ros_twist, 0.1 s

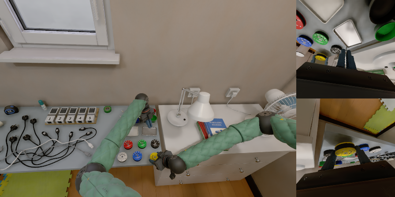R 523 248 843, 50 41 -76, -62 78 0, 59. L 727 264 886, -35 -29 -89, 64 -76 0, 5. Camera 166 377 1719, 70 -10 -70, -8 -99 7

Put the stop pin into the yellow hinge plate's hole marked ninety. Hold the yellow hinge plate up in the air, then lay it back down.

right_twist: {linear: {x: -0.005, y: 0.001, z: 0.057}, angular: {x: -0.01, y: 0.00, z: -0.23}}
right_gripper: {position: 0.045}
left_twist: {linear: {x: -0.107, y: 0.013, z: 0.181}, angular: {x: 0.00, y: 0.00, z: 0.00}}
left_gripper: {position: 0.000}
